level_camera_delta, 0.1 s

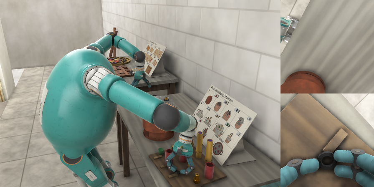R 157 748 902, -22 94 -25, -91 -11 40, 20, tips 0 -20 129, 12 17 131, -12 17 131. L -11 579 1503, 0 100 2, 67 -1 74, 126, tips 0 95 132, 12 -93 134, -12 -93 134. Base. Camera 769, -1 37 93, 100 2 0

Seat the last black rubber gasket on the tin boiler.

R500473504501497499497t500502499i500498499m500499500 L500500500t500501499i500499500m500499500 B500500500
